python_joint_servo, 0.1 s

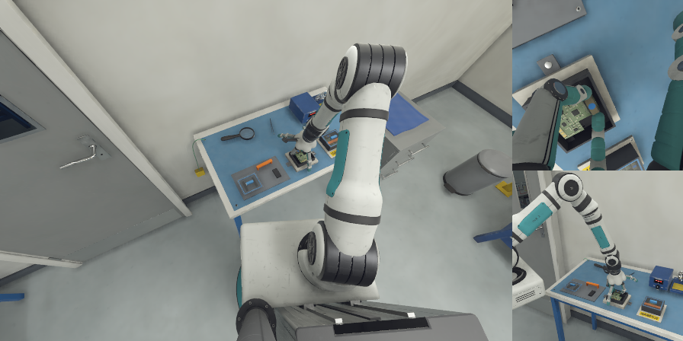R joints 11 48 109 35 12 10, 596 -71 49, 24 8 -97, 57 -81 8, 91, tips 0 -27 147, 112 -36 129, 68 94 130, -10 15 147, -111 -36 130. Torso joints 755. Camera 9 182 902, 49 -3 -87, -6 -100 0
arm.servo_j([0.188, 0.831, 1.906, 0.614, 0.211, 0.169])
arm.gripper.move(0.091)
arm.move_thumb(0.000, -0.027, 0.147)
arm.move_index(0.112, -0.036, 0.129)
arm.move_middle(0.068, 0.094, 0.130)
arm.move_ring(-0.010, 0.015, 0.147)
arm.move_little(-0.111, -0.036, 0.130)
torso.move(0.755)

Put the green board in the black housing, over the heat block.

arm.servo_j([0.187, 0.844, 1.901, 0.636, 0.204, 0.147])
arm.gripper.move(0.077)
arm.move_thumb(0.000, -0.024, 0.146)
arm.move_index(0.111, -0.036, 0.130)
arm.move_middle(0.069, 0.094, 0.129)
arm.move_ring(-0.007, 0.009, 0.144)
arm.move_little(-0.112, -0.037, 0.130)
